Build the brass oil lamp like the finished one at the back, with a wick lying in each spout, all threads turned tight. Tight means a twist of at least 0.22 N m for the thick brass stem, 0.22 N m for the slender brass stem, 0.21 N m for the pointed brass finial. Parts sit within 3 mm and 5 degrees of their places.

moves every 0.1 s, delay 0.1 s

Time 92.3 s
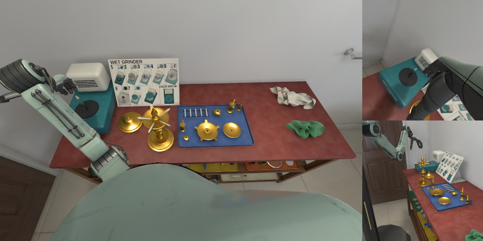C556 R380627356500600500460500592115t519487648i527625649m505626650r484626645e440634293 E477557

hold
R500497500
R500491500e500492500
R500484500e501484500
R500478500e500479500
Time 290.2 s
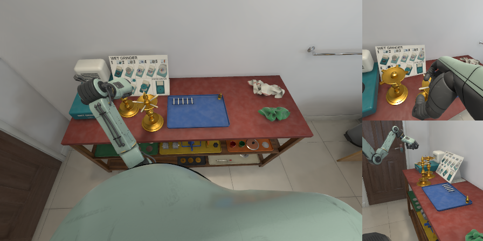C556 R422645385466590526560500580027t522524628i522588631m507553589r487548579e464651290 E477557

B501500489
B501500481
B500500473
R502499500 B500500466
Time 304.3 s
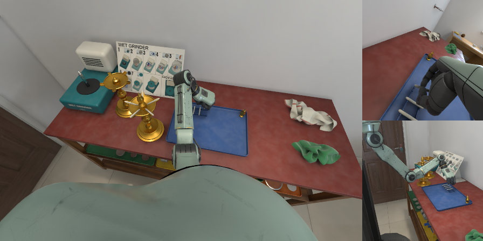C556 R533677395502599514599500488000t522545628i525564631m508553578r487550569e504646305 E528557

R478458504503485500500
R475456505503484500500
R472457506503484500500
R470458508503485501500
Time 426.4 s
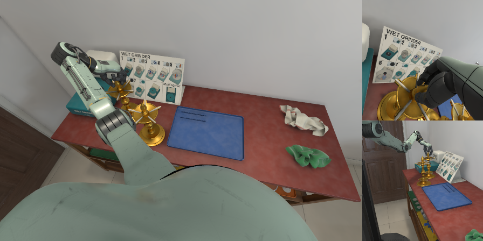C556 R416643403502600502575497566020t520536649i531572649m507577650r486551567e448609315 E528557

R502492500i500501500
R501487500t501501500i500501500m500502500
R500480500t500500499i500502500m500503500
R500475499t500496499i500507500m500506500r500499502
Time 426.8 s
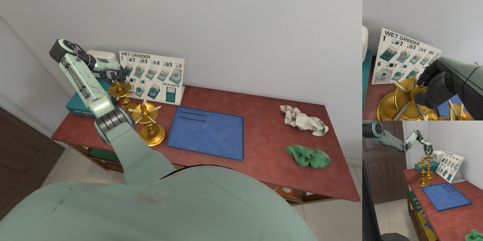C556 R416640404502600502576497565024t519533649i531573649m507578650r486551567e448608316 E528557

R500468499t500493499i500510500m501508499r500499506
R500464500t500491500i500513501m501510500
R500467500t500490500i500513501m501511500r501499506
R500475500t500489500i500512500m500511500r501499506
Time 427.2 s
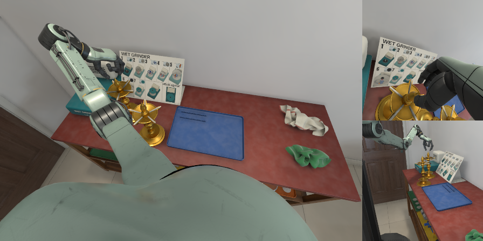C556 R416626404502600502576498565039t519527649i531583650m508586650r486550572e446602318 E528557

R500486500t500489500i500511500m500510500r501499506
Rm500506500r500499504
Rm500502500r500499502
hold
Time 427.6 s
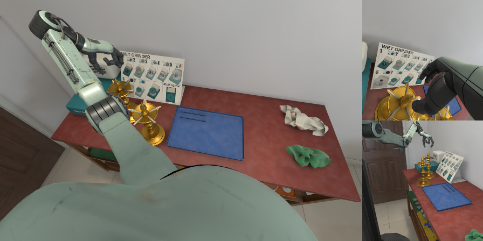C556 R416619404502600502576498565066t519514649i531598650m508599650r487549579e445598319 E528557

R500500500500500499500r500500501
R499500502501498498500
R498500506501496497500
R497501509502494496500
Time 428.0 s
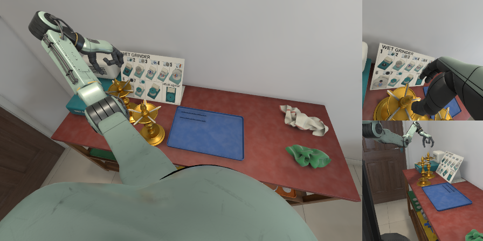C556 R416620404504600502574496567066t519513649i531598650m508599650r487549580e445598319 E528557

R496501511503492495500
R495502513504490494500
R494503514505489493500
R495507515506488493500
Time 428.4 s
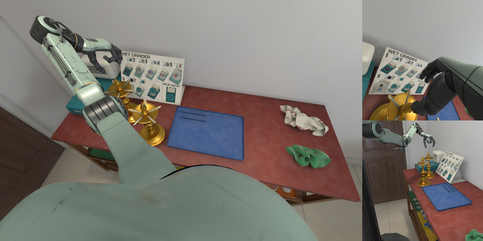C556 R414620410512599508564486575066t519513649i531598650m508599650r487549580e444597318 E528557

R495511516507488493500
R495516516507488493500
R495522515507488494500
R497527512506491495500
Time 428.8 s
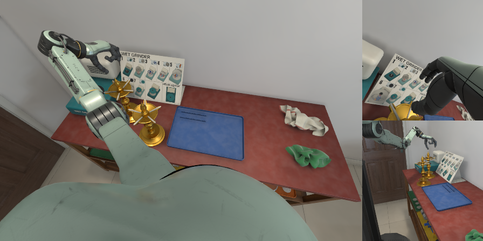C556 R412627419521595521545471585066t519513649i531598650m508599650r487549580e445604316 E528557

R498530508504494497500
R499528505503496499500
R500523502
R500517501501499500500
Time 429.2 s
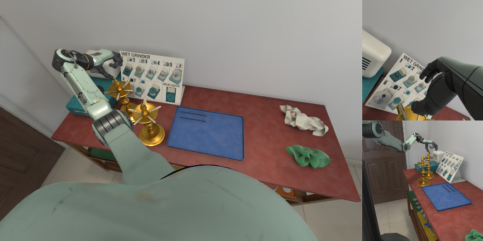C556 R412638421523594527538466586066t519513649i531598650m508599650r487549580e446609314 E528557

R500512500
R500507500
hold
hold
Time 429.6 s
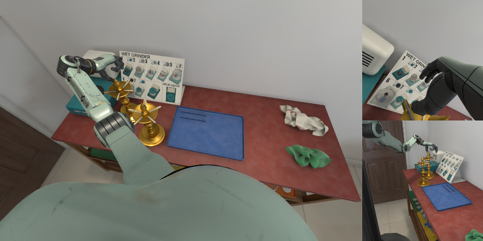C556 R411643422523594527538466586066t519513649i531598650m508599650r487549580e447611313 E528557

hold
R501503499
R501506500
R500506500
R500504500
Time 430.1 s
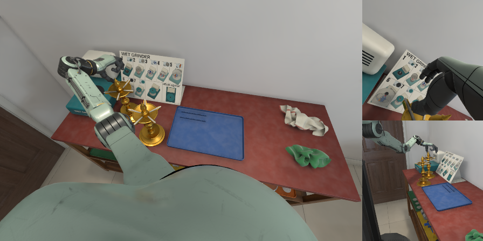C556 R411644421522594527538466586066t519513649i531598650m508599650r487549580e447611313 E528557

R500503500
R500502501
R499501501
hold
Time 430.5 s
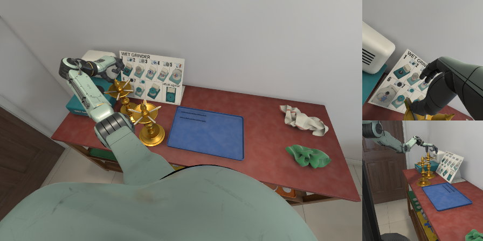C556 R411646422522594527538466586066t519513649i531598650m508599650r487549580e447610313 E528557

R499501501
hold
hold
hold
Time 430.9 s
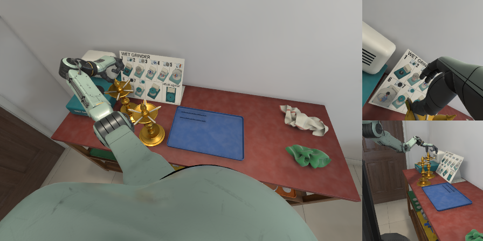C556 R411646422522594527538466586066t519513649i531598650m508599650r487549580e447610314 E528557

R499500501
hold
R499500501t501501500
R499500502
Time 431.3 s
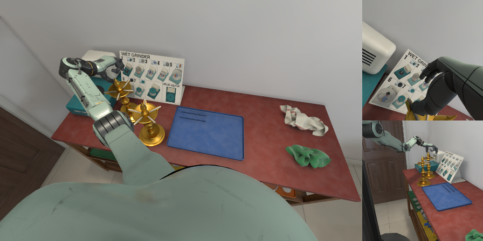C556 R411646422522594527538466586066t519513649i531598650m508599650r487549580e446609314 E528557

hold
hold
R500500500t502500500
hold
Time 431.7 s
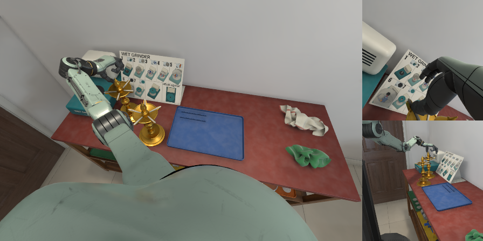C556 R410646423522594527538466586066t519514649i531598650m508599650r487549580e446608314 E528557

hold
hold
R502498499
R503496498
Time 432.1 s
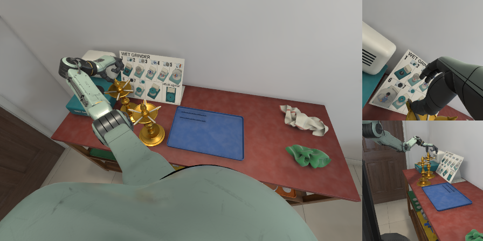C556 R410646423522594527538466586065t520514649i531598650m508599650r487549580e446608314 E528557

R506498496t499500500
R508501496
R506503497
R502503499
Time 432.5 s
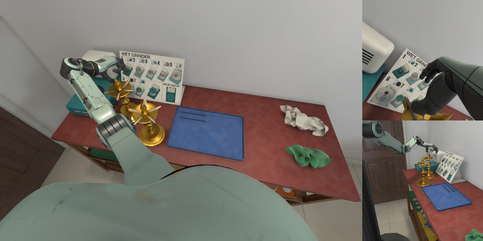C556 R413645421522594527538466586065t520514649i531598650m508599650r487549580e448613313 E528557

R500503500
R499502501t500499500
R499502502
R498502502
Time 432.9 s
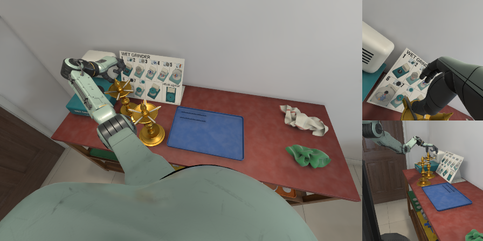C556 R413646422522594527538466586065t518514648i531598650m508599650r487549580e448613313 E528557

R498502502
R498501502t503500501
hold
Rt504499501
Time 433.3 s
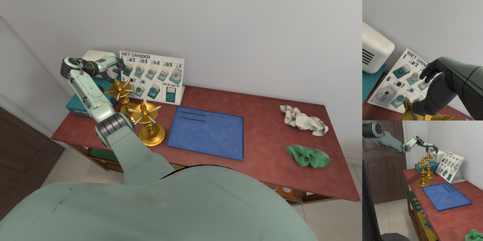C556 R412646422522594527538466586066t518514649i531598650m508599650r487549580e447611314 E528557

hold
hold
R500500500499500501500t503498500
R501497500496499503500
R503498501492499506500
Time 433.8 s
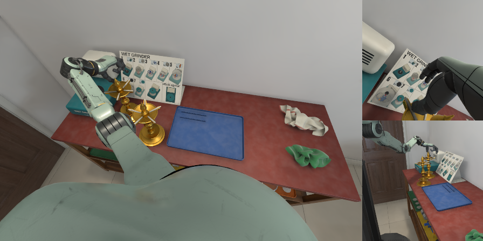C556 R412645422522594526538467587066t520514649i531598650m508599650r487549580e448611314 E528557

R504500502488499509500t499501500
R505503502486498510500
R504506502486497511500
R503508503486497510500
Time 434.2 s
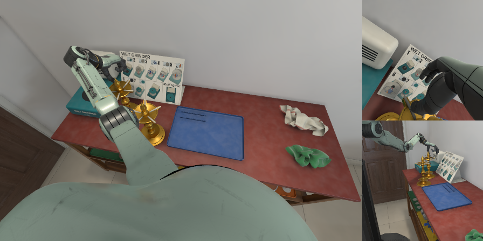C556 R413646422510599511538486591066t521513649i531598650m508599650r487549580e451608318 E528557

R503509503486497509500
R502507502489498508500
R501507501493499506500
R500505500496499503500
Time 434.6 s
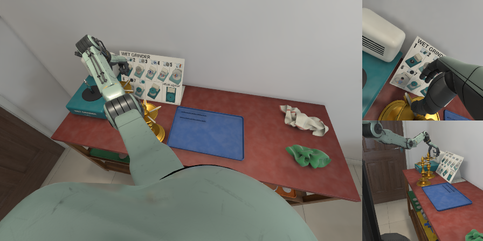C556 R413650422495599490535512593066t520514649i531598650m508599650r487549580e456599326 E528557

R499502501
R499501501
R499502500
R498500501
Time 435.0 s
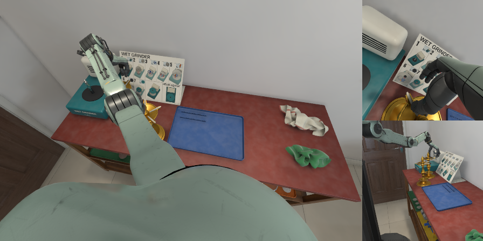C556 R413651422494599487534514593066t520514649i531598650m508599650r487549580e456598327 E528557

hold
Rt500500499
hold
R500500500
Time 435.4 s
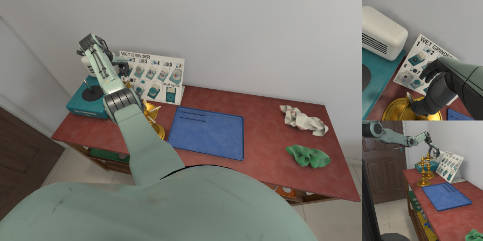C556 R413652423494599487534514593066t520514649i531598650m508599650r487549580e455597327 E528557

hold
hold
R499500499
hold
R500499499
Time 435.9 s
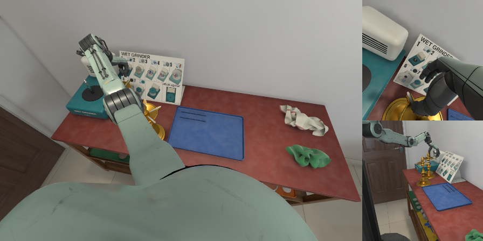C556 R412652422493599487534514593066t520514648i531598650m508599650r487549580e455597327 E528557

R501497499
R501495499
R501492500
R502488503500501500500
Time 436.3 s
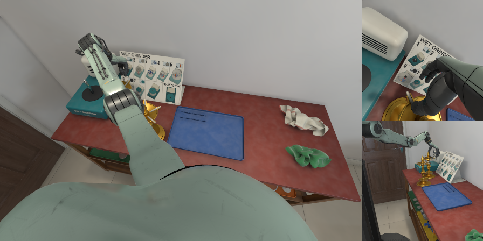C556 R413650422494599487534514593066t520514648i531598650m508599650r487549580e455597327 E528557

R505486506500502500500
R512487509501504501500
R521490509501506502500
R529492505501507502500
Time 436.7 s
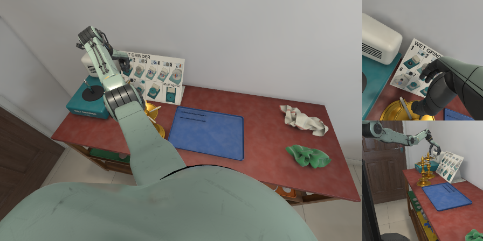C556 R416644425492599489538514591066t520514648i531598650m508599650r487549580e456594328 E528557

R533495499501508502500
R531498490501508502500
R527500483500507502500
R521503476500507502500
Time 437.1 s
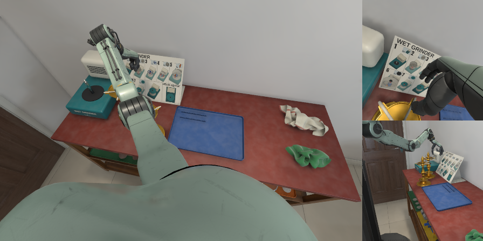C556 R429642423487599492548513587066t520514648i531598650m508599650r487549580e463606327 E528557

R515505472501507501500
R508508474500507501500
R501510478500506501500
R497511486
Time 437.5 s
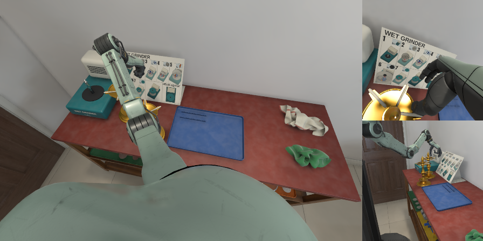C556 R435645413483598495557514581066t520514648i531598650m508599650r487549580e467620320 E528557

R496512493499502500500
R497508498
hold
hold
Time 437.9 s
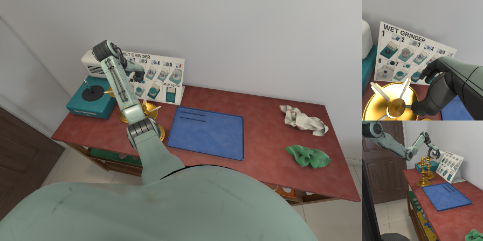C556 R434649410483598495559514579066t520514648i531598650m508599650r487549580e467624317 E528557

hold
R501502499
R501505500
R501506500
R501504500
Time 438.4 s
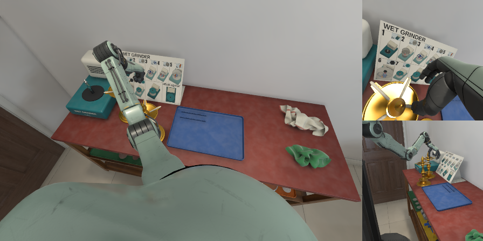C556 R434650410483598495559514580066t520514648i531598650m508599650r487549580e467624317 E528557

R501502500
R501501500
R501501499
R501501498
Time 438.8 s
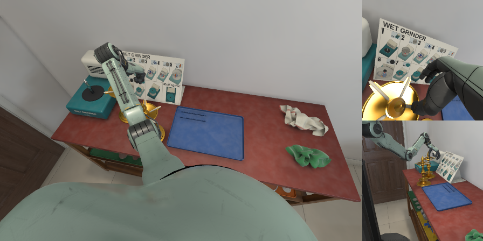C556 R434651410483598495559514579066t520514648i531598650m508599650r487549580e467625316 E528557

R501501498
R501500498
hold
R500500498
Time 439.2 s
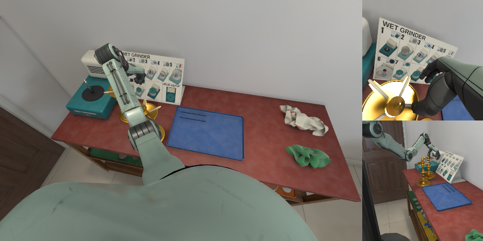C556 R435652409483598495559514580066t520514648i531598650m508599650r487549580e467626316 E528557

R499499499
R499497500
R500493501
R502490502
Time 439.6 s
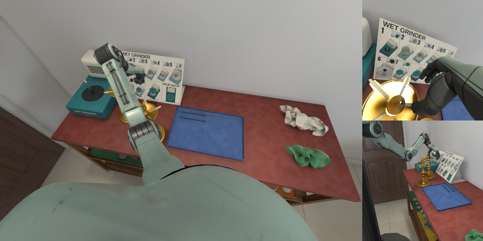C556 R434651409483598495559514579066t520514648i531598650m508599650r487549580e467626316 E528557

R505487507
R507485512
R508487514
R507490512
